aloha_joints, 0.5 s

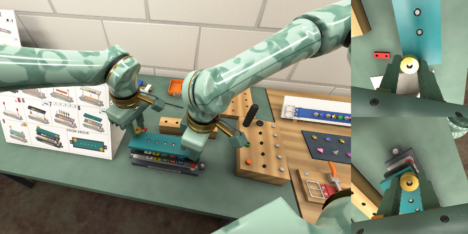R joints 114 44 -117 137 113 -84 73, 322 -167 129, -1 1 -100, -66 75 1, 27. L joints 109 2 -113 85 -98 82 -91, 455 -33 130, 0 0 -100, -58 82 -1, 27. Torso joints 352. Base. Head -22 49. Camera 134 -29 526, 61 -25 -75, -38 -93 0
[1.904, 0.042, -1.964, 1.486, -1.715, 1.439, -1.585, 0.24, 1.987, 0.772, -2.043, 2.389, 1.964, -1.459, 1.266, 0.24, 0.352, 0.000, 0.000, 0.000, -0.387, 0.847]

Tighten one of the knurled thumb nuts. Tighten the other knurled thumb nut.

[1.927, 0.031, -1.989, 1.482, -1.677, 1.421, -2.417, 0.38, 2.068, 0.739, -2.139, 2.385, 1.951, -1.357, 2.046, 0.38, 0.352, 0.000, 0.000, 0.000, -0.390, 0.847]
